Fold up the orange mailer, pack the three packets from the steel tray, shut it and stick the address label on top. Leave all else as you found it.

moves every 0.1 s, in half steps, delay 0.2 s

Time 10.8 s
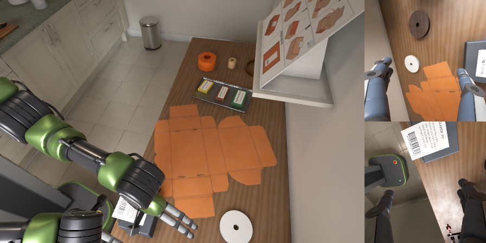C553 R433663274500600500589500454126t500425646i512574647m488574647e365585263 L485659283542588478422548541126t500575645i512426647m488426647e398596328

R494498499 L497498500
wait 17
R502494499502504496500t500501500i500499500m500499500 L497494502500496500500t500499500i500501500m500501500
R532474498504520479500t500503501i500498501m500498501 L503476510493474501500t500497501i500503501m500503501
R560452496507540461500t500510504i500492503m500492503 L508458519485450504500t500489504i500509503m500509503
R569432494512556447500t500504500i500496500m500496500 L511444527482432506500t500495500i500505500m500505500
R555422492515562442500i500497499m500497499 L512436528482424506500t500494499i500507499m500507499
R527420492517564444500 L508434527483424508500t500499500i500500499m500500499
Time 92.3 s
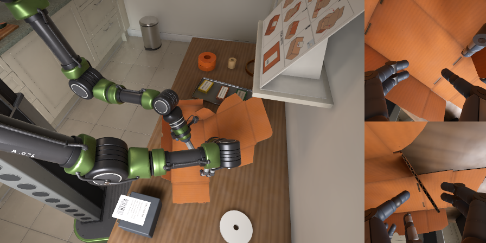C553 R514697343472596499497498400058t500462636i512537637m488537638e446623310 L495692365508599508557502418062t500540639i512461640m488462639e398638404

R497500502t500504499i500497499m500497499 L511566575499506498500
R495500504t500503496i500498496m500498496 L504560538
R495500504t500504496i500496496m500496496 L501540512t500501499
R495498504m500492496
R497498505t500503498i500496498m500496498
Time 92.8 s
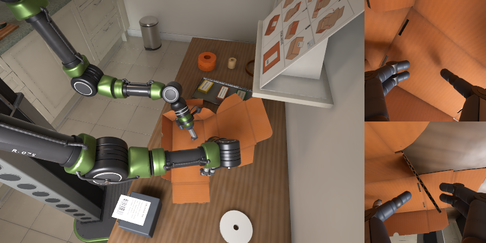C553 R514697344472596499497498400051t500466633i512534635m488534635e446623311 L498703385509599507552501415059t500538638i512463639m488462638e398639408

R498500507t500506499i500493499m500494499
R498500507t500505500i500495500m500494499 Lt500502501m500501502
R498500507t500505500i500495500 L497514502
Rt500505500i500495500m500495500
R500500503502500499500t500505500i500495500m500495500
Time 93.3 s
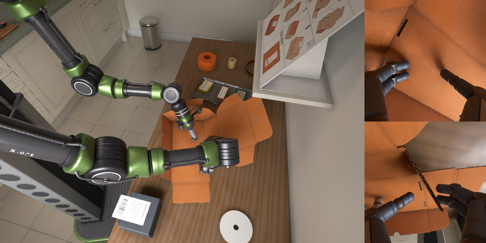C553 R513697345472596499497498400036t500473629i512526631m488526631e445623311 L499704385510599507552501415059t500538636i512463639m488461637e399638408

Rt500505500i500495500m500495500 Lt500503502m500501503
R500500500t500505500i500495500m500495500
Rt500505500i500495500m500495500
Rt500505500i500495500m500495500 Lm500501503
Rt500505500i500495500m500495500
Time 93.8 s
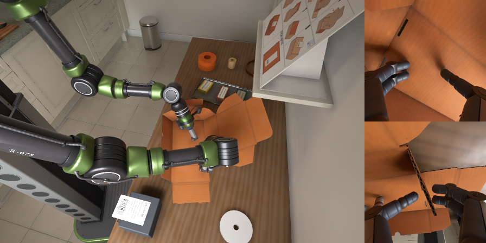C553 R513697345473596500497499400022t500480629i512520631m488518631e445623311 L499704385510599507552501415059t500538637i512463639m488462637e399638408

Rt500505500i500495500m500495500
Rt500505500i500495500m500495500
Rt500505500i500495500m500495500 Lt500503502
Rt500505500i500495500m500495500
Rt500505500i500495500m500495500
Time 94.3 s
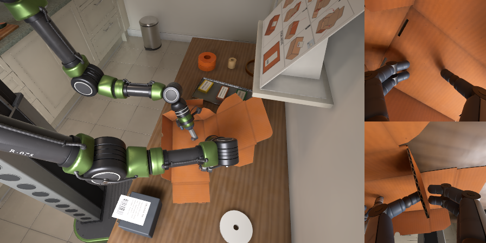C553 R513697345473596500497499400007t500487629i512512631m488511631e445623311 L498703385510599507552501415059t500538637i512463639m488462638e399638408

Rt500499500i500495500m500500499 Lt500504501
Rt500503498i500499499m500497498
Rt500508495i500497497m500493496
Rt500512491i500494495m500490494
hold
